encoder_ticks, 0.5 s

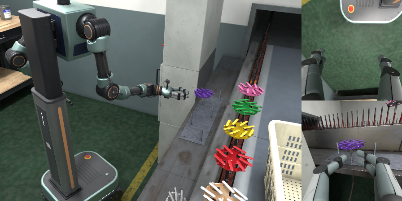R joints -1 3 76 83 56 17, 524 -456 900, 56 -83 1, -83 -56 0, 22, tips 0 -20 146, 12 19 146, -12 19 146. L joints -46 8 94 1 -42 4, 99 302 619, 10 7 -99, -99 3 -10, 126, tips 0 75 146, 12 -74 147, -12 -74 147. Torso joints 778. Base. Camera -669 -1292 1714, 62 59 -52, 70 -72 3
2037,2086,2918,2994,2691,2247,22,0,-20,146,12,19,146,-12,19,146,1523,2142,3116,2064,1568,2090,126,0,75,146,12,-74,147,-12,-74,147,778,0,0,2048

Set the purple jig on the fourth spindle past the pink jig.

2069,2079,2836,2956,2697,2306,22,0,-20,146,12,19,146,-12,20,146,1523,2142,3116,2064,1568,2090,126,0,75,146,12,-74,147,-12,-74,147,778,0,0,2048
